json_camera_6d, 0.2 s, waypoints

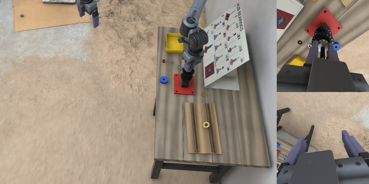R -246 -362 1472, -5 54 84, -72 -61 35, 94. L 256 -125 1489, -5 53 85, -85 42 -31, 25. Base. Camera 2153, 5 -54 -84
{"right": {"position": [-0.246, -0.362, 1.472], "rotation": [-0.697, 0.587, -0.413, -0.716, -0.606, 0.346], "gripper": 0.094}, "left": {"position": [0.256, -0.125, 1.489], "rotation": [0.526, 0.733, -0.432, -0.849, 0.424, -0.315], "gripper": 0.025}, "base": [0.000, 0.000, 0.000]}

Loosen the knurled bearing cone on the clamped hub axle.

{"right": {"position": [-0.246, -0.362, 1.472], "rotation": [-0.697, 0.587, -0.412, -0.716, -0.606, 0.347], "gripper": 0.094}, "left": {"position": [0.256, -0.124, 1.488], "rotation": [0.850, 0.463, -0.252, -0.525, 0.705, -0.476], "gripper": 0.000}, "base": [0.000, 0.000, 0.000]}
